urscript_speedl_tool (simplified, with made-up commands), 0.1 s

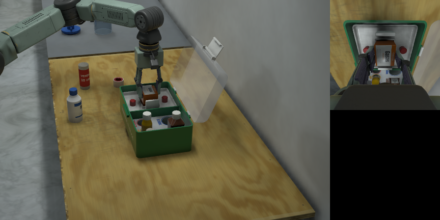R -38 771 1418, 0 100 0, 97 0 25, 49. Base. Camera 883, 1 51 86, 100 -2 0

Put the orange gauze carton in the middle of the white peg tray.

speedl(in_tool([0.000, 0.000, 0.020, 0.00, 0.00, 0.00]), a=5)
rq_move(154)
set_base([0.000, 0.000, 0.00])
